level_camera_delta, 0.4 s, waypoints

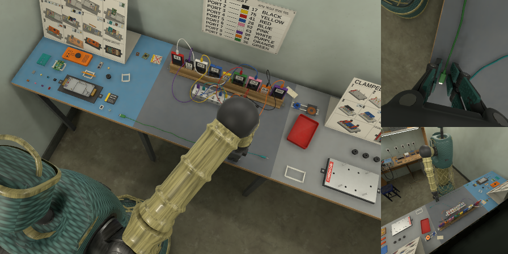R 227 1422 422, 0 100 0, 36 0 93, 22. Base. Camera 2242, 0 93 38, 100 0 0

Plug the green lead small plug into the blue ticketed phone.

R500502501500500500490 B500500500
